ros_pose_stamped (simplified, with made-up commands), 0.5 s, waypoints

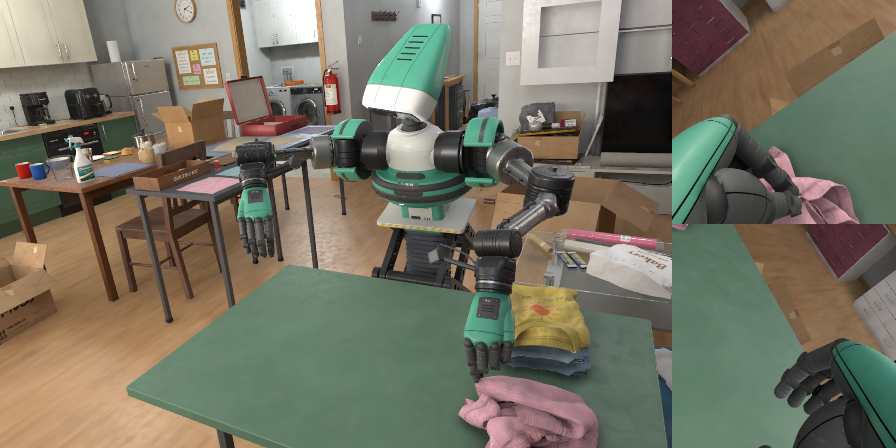R 618 -167 213, 0 1 -100, 82 58 0, 42, tips 15 18 125, 21 75 125, 4 75 125, -13 76 121, -27 78 109. L 741 335 94, 0 0 -100, -100 -7 0, 0, tips 14 -41 126, 17 -52 126, 7 -45 63, -10 -43 56, -22 -42 51. Base. Camera 1428 480 628, -82 -47 -34, -47 88 -9
right_pose: {position: {x: 0.6180, y: -0.1671, z: 0.2133}, orientation: {x: -0.461, y: -0.887, z: -0.002, w: 0.002}}
right_gripper: {position: 0.0416}
right_thumb: {thumb_x: 0.0151, thumb_y: 0.0183, thumb_z: 0.1245}
right_index: {index_x: 0.0209, index_y: 0.0749, index_z: 0.1253}
right_middle: {middle_x: 0.0044, middle_y: 0.0750, middle_z: 0.1252}
right_ring: {ring_x: -0.0126, ring_y: 0.0758, ring_z: 0.1214}
right_little: {little_x: -0.0275, little_y: 0.0778, little_z: 0.1094}
left_pose: {position: {x: 0.7413, y: 0.3353, z: 0.0940}, orientation: {x: 0.733, y: -0.681, z: -0.002, w: 0.001}}
left_gripper: {position: 0.0000}
left_thumb: {thumb_x: 0.0138, thumb_y: -0.0409, thumb_z: 0.1258}
left_index: {index_x: 0.0168, index_y: -0.0521, index_z: 0.1258}
left_middle: {middle_x: 0.0065, middle_y: -0.0447, middle_z: 0.0627}
left_ring: {ring_x: -0.0101, ring_y: -0.0430, ring_z: 0.0560}
left_little: {little_x: -0.0219, little_y: -0.0418, little_z: 0.0511}
base: {forward: 0.0000, left: 0.0000, turn_left: 0.000}

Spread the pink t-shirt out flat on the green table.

right_gripper: {position: 0.0415}
right_thumb: {thumb_x: 0.0150, thumb_y: 0.0186, thumb_z: 0.1245}
right_index: {index_x: 0.0209, index_y: 0.0743, index_z: 0.1253}
right_middle: {middle_x: 0.0044, middle_y: 0.0749, middle_z: 0.1253}
right_ring: {ring_x: -0.0126, ring_y: 0.0760, ring_z: 0.1213}
right_little: {little_x: -0.0274, little_y: 0.0777, little_z: 0.1094}
left_pose: {position: {x: 0.7380, y: 0.3243, z: 0.1232}, orientation: {x: 0.732, y: -0.681, z: -0.002, w: 0.001}}
left_thumb: {thumb_x: 0.0166, thumb_y: -0.0643, thumb_z: 0.1179}
left_index: {index_x: 0.0202, index_y: -0.0318, index_z: 0.1172}
left_middle: {middle_x: 0.0066, middle_y: -0.0445, middle_z: 0.0632}
left_ring: {ring_x: -0.0103, ring_y: -0.0433, ring_z: 0.0558}
left_little: {little_x: -0.0213, little_y: -0.0411, little_z: 0.0513}
